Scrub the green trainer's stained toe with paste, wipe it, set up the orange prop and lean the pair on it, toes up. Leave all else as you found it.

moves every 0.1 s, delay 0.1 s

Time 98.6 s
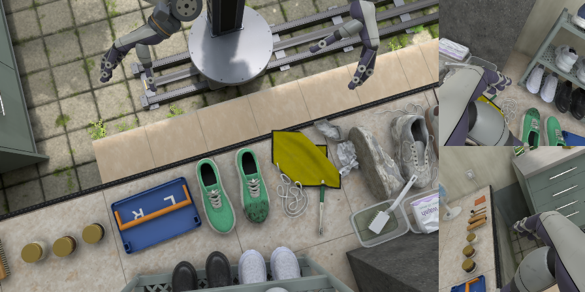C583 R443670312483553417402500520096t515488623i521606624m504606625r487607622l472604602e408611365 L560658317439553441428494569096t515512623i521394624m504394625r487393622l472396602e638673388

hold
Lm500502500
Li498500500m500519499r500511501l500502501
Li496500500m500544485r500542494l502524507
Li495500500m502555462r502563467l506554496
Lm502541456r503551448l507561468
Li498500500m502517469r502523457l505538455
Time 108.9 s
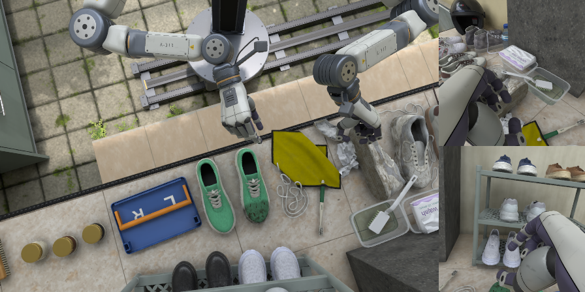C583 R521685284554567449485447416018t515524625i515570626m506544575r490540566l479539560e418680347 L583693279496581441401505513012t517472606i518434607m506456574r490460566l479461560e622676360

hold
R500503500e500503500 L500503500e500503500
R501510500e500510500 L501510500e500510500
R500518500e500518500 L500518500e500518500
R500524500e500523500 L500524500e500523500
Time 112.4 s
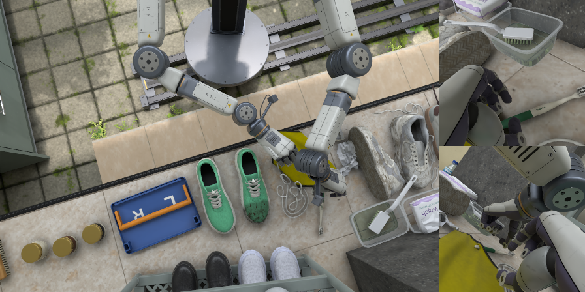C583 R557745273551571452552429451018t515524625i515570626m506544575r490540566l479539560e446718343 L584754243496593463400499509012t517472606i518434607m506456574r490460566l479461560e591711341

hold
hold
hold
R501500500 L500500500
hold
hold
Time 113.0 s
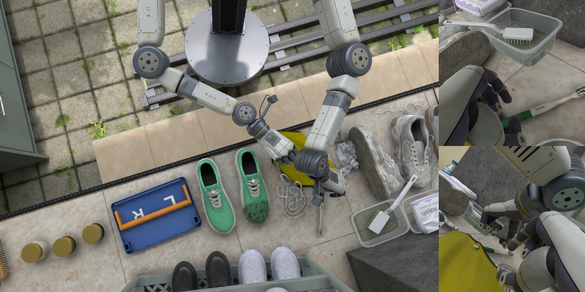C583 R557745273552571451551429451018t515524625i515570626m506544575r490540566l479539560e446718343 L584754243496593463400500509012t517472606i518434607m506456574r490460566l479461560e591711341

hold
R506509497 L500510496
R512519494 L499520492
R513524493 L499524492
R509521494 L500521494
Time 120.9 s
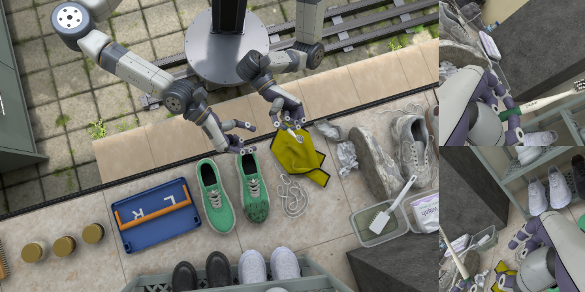C583 R519700283595530501499507400022t515521624i515573626m506544575r490540566l479539560e404682352 L545707289498499400400493502003t518467607i518445610m506455563r490457556l478458551e576758369

R525490499523504483500 Lt500497498i501507496m500501501l500500501
R525490500523504483500 Lm500501502r500501501l500501502
R523491500521504485500 Lm500501503r500501502
R515494500513503490500 Lr500501502l501501502
hold
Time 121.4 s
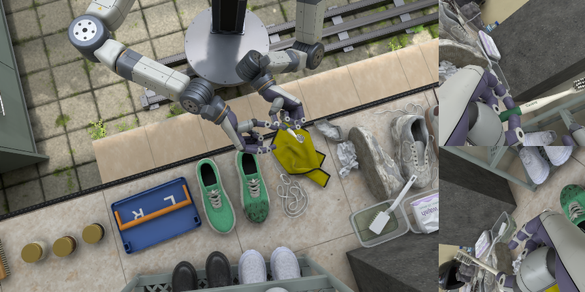C583 R532694283600501500500546411022t515521624i515573626m506544575r490540566l479539560e413688347 L545708289498498400400493502002t518467608i518445610m506456565r490458558l478459553e576758369

L500500500
R499500500500500500500
hold
hold
R508499500499498501500t500503500i500495500e505494498
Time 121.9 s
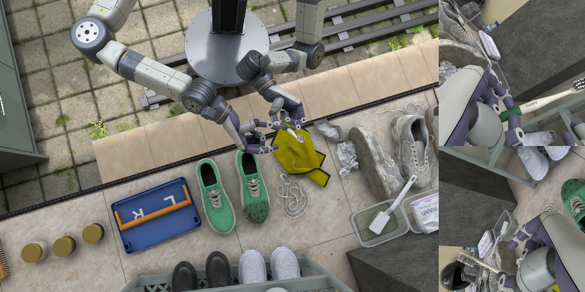C583 R532694282600500499500547412022t515521624i515573626m506544575r490540566l479539560e414689347 L545708289498498400400493502002t518467608i518445610m506456565r490458559l479460553e576758369

R515498501498497501500e511493495
R519497501498496501500t500504500i500494500e514493494
R519498501498496501500t500504500i500494500e515493494
R518497500497496501500t500504500i500494500
R517498500498496501500t500504500i500494500
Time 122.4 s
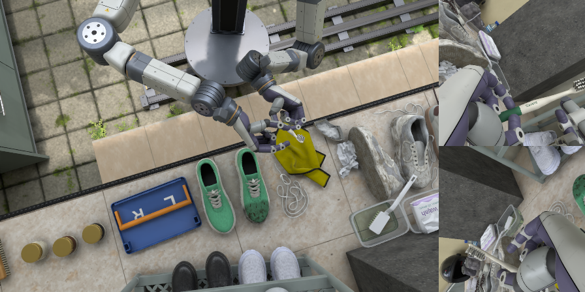C583 R540693283600502505504544410014t515525624i516565626m506544575r490540566l479539560e419686344 L545708289498498400400493502002t518467608i518445610m506456565r490458559l479460553e576758370

R511497500t500504500i500494500
Rt500504500i500494500
R500500500499500500500t500504500
Rt500504500
R500501500500500500500t500505500
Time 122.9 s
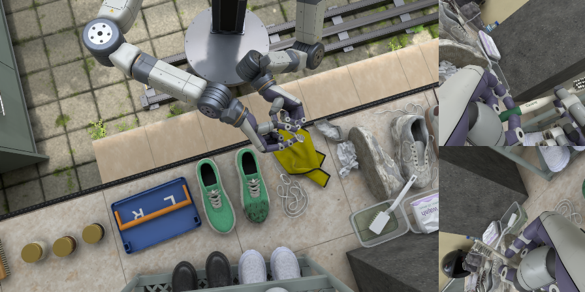C583 R544692283600502508507542410004t515531624i516557626m506544575r490540566l479539560e423685343 L545708289498498400400493502002t518467608i518445610m506456565r490458559l479460553e576759369

Rt500505500
Rt500501500i500499500
Rt500504499i501494498m500500499r500500499l500500499
Rt500502500i500499500m500500499r501500500l501500500
Ri500501500m500499500r500500501
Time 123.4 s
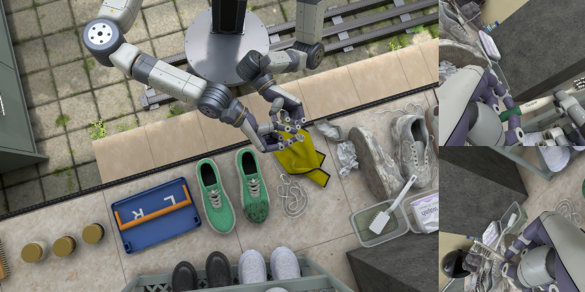C583 R544692283600502508507543410000t515536624i516555625m506544574r490540566l478539559e423685343 L545708289498498400400493502002t518467608i518445610m506456565r490458559l479460553e576759369

Rm500500501r500500501
Rt500502500 Lt500498499i501504498m500500501
L500500501t499500500i500501500m499500500
Rt499502500 Lt500502500i500498500m500500499
L500500501t500505501i499496499m500500499
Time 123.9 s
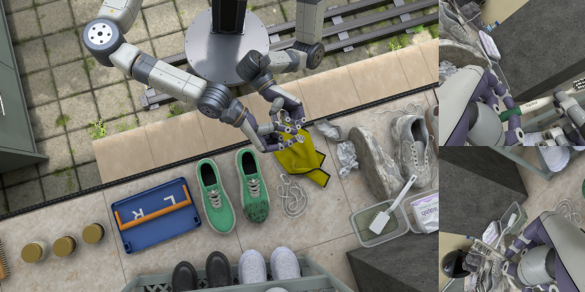C583 R544692283600502508507543410000t515537625i516557626m506544575r490540566l479539560e423685343 L545708289498498400400493502003t518468608i518444610m506456566r490458559l479460553e576759369

L500500501t499510499i498487498m500500502r500500502l500500502
Rt500501499i500499499 L500500502t499511498i498483498m500501505r500500503l500501504
L500500507t499506499i499488498m500500506r500500504l500501504
Ri500498499 L500501517t500501499i500496499m500500506l501501503
L500501524r500500502l500500502
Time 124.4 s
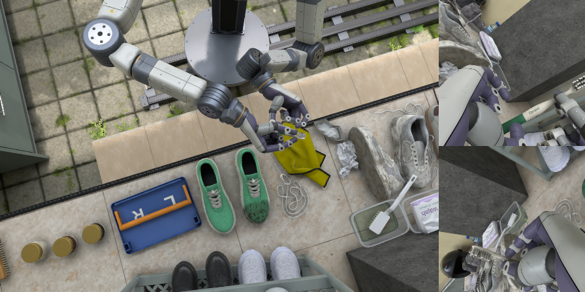C583 R544692283600502508507543410000t514538624i516557625m506544575r490540566l479539560e423685343 L545708291498498400400493502022t517479607i517427608m506456570r490458562l478461557e576759370

Rt501503499i500497499m500500499r500500499 L501500527i500501500m500500503r500500502l500500502e494512518
Rt501508498i501494498m500500497r500500497l500500498 L501500521e491512517
Rt502511497i502490497l500500497 Lr500501501e493507510
Rt502511496i502490496m500500497r500500497 L500500502r500501501
Rt501510497m500500497r500500497l501500497
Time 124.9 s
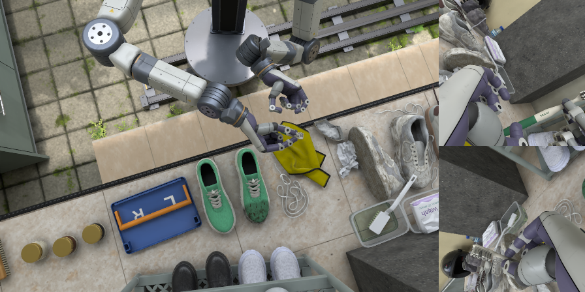C583 R544692283600502508507543410000t515540624i516556625m506544572r490540564l479539557e423685343 L545708301498498400400493502021t517478606i517428608m506456574r490459565l478461560e574764377

Rt501508497i501492497m500500497r500500497 L500500500r500501501
Rt501507498i501493498m500500497r500500497l501501498
Rm500500497r500500497l500500498 Lt500502504i500497506m500500504
Rm500500497l500500498 Lt501510514i501486515m499498521
Ri501492497m500500497r500501497l500500498 Lt500522517i503474516m499478542
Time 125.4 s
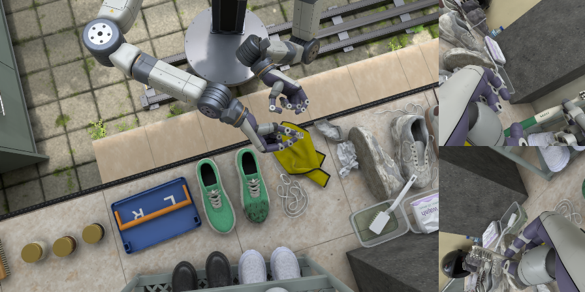C583 R544692283600502508507543410000t515539624i517556625m506544568r491540559l479540554e423685343 L545708301498498400400493502023t517479609i517426612m506457577r490460566l478461560e574764377

Lt499529512i506475510m500445544
Rm500500497l500501499 Lt500522504i506482502m501447528
Lt498513499m501460508
Rm500501498r499501499l500501499 Li502497499m501483500
hold
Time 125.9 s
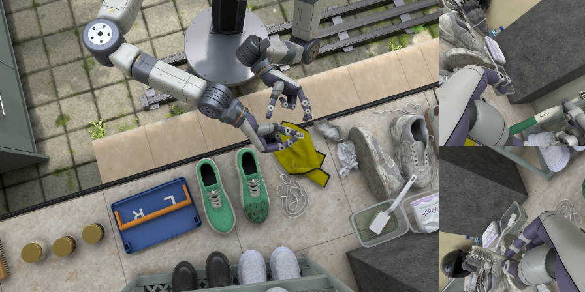C583 R544692283600502508507543410000t515539624i517556625m506544564r491541557l479541552e423685343 L545708301498498400400493502096t516511623i523396625m506398626r490460566l478461560e574764377

Ri501494498r499501499l500501499 L501500500500501501500t499491501i500506500m500506499
Rt501506498r500502499 L504499499501507503500t500489501i500512500m500511499
Ri500495498r500501500 L508498497501515505500t500486501i500512500m500512500
Rt501505498m500499501r500500501l500500501 L510497496501519506500t500488500i500512500m500513500e531498511
Ri500496499m500499502 L510496497502519506500t500488500i500513500m500513500e534496511
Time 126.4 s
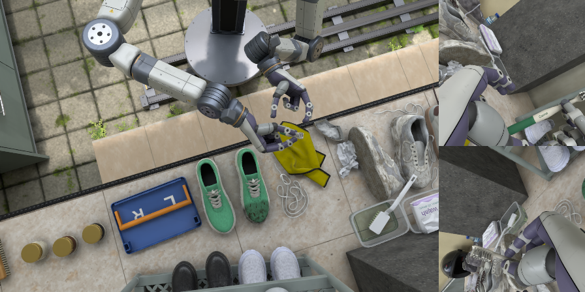C583 R544692283600502508507543410000t515539624i516556625m506545563r490543556l478542551e423685343 L547707300484499401402488516076t515499625i523408625m506407625r490460566l478461560e578764379

Ri501494498r500500501 L510496497502519506500t500487500i500513500m500512500e535495512
R499500500t501508498i501492498 L509497496502520506500t500488500i500511500m500512500e537494513
Ri501491497m500501499r500501499 L509497495501520506500t500498500i500501500m500501500e538492514
Rl501500499 L508497495501519506500t500494500i500503500m500503500r500499498l501500498e538488514
Rt501506498i501494498 L507498494502519506500t500497500i500503500m500503500r499500500l501500500
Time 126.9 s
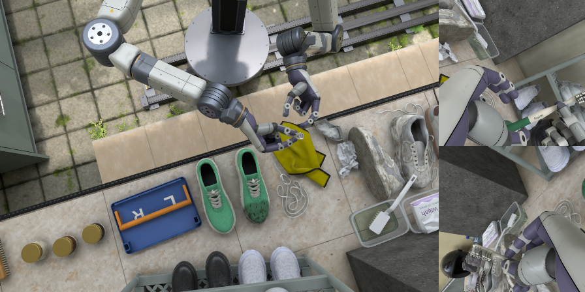C583 R543692283600502508506543410000t515539624i516556625m506545564r490543557l478542552e423685343 L550705298451497413415477548048t515485625i523423625m506421625r490460566l478461560e596761385

Rt502504499i501496499l501500500 L506498494502520506500r500500501
Rt501503499i500497499m500499502r500499502l500499502 L506498493502520506500t500497500m500502500r500500501l500500501
Rt501502499i500498499m500499503r500499503l500499503 L505498492502519506500t500500499
Rt500501499i500498499m500499504r500499504l500499503 L504498491502520506500t500500499m500501500
Rt500501500i500499500m500500504r500499503l501499503 L503499491502520506500t500501500e536469508
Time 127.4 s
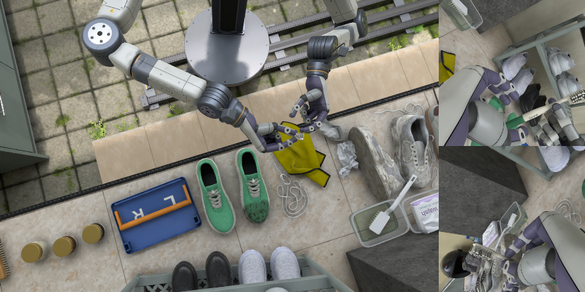C583 R543692283600502508507543410000t515539624i516557625m506544566r490542559l478541553e423685343 L552704295425493434439467573039t515480624i523426625m506425625r490460566l479461560e614752392

Rt501504499i501496499 L503498490502520506500
Rt501509498i501491497m500500499r500500499l501500500 L502498489502520506500
Rt501507498i501492497m500500497r500501497l500501498 L501499489502519506500
Rt501505498i501495498 L501499490502518506500
Rt501503499i501496499 L502500490502516505500e515470492
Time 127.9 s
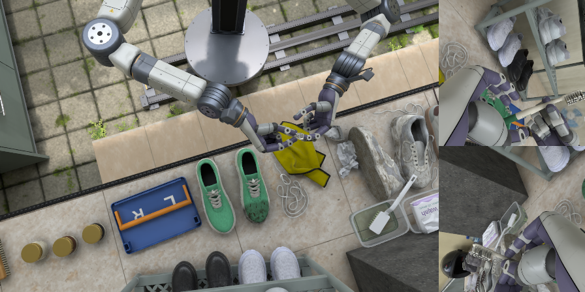C583 R543692283600502508506543410000t515539624i516556625m507544567r490542559l479541554e423685343 L552703291408485463472460587040t515481624i523426625m506426625r490460566l479461560e631734394

Ri501497499r500500501 L503500489502515505500e500493489
Rt501505499i501495499m500500501 L501499492501514504500e490509488
hold
L499499500500503501500
R500500501t500503499i500497499
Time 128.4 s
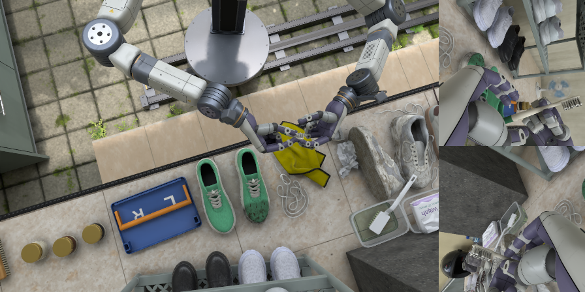C583 R543692283600502508506543410000t515539624i517556626m507544567r490542560l479541554e423685343 L553702288404479483493458590040t515481624i523426625m506426625r490460566l479461560e632730389

Rt500502499l500499501 L499501500
Rt500501499i499498499m500500502r500499501l500499502
Rt501501500r500499502
Ri500499500m500500503r500499503l501500502
Rt501504499i501497499
